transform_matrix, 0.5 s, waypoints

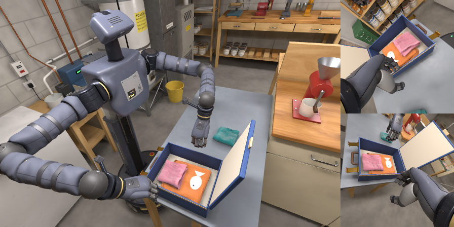R 451 -372 233, 0 0 -100, 54 84 0, 41, tips 15 19 124, 21 75 125, 4 75 125, -13 75 122, -27 77 109. L 490 15 173, -2 29 -96, -6 95 29, 43, tips 15 -18 124, 21 -76 125, 4 -76 125, -13 -76 122, -28 -78 110. Base. Camera 737 -539 854, -46 62 -64, 84 53 -9
right matrix: -0.843 0.537 0.000 0.451 0.537 0.843 0.004 -0.372 0.002 0.003 -1.000 0.233; gripper: 0.041; thumb: 0.015 0.019 0.124; index: 0.021 0.075 0.125; middle: 0.004 0.075 0.125; ring: -0.013 0.075 0.122; little: -0.027 0.077 0.109
left matrix: -0.998 -0.058 -0.019 0.490 -0.061 0.955 0.291 0.015 0.002 0.291 -0.957 0.173; gripper: 0.043; thumb: 0.015 -0.018 0.124; index: 0.021 -0.076 0.125; middle: 0.004 -0.076 0.125; ring: -0.013 -0.076 0.122; little: -0.028 -0.078 0.110
base: 0.000 0.000 0.000

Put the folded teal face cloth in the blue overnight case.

right matrix: -0.843 0.537 0.000 0.451 0.537 0.843 0.003 -0.372 0.002 0.003 -1.000 0.232; index: 0.021 0.074 0.125
left matrix: -1.000 -0.019 -0.012 0.567 -0.021 0.950 0.310 0.168 0.006 0.310 -0.951 0.107; gripper: 0.045; thumb: 0.015 -0.016 0.124; index: 0.021 -0.077 0.125; middle: 0.004 -0.078 0.125; ring: -0.013 -0.077 0.122; little: -0.028 -0.080 0.110
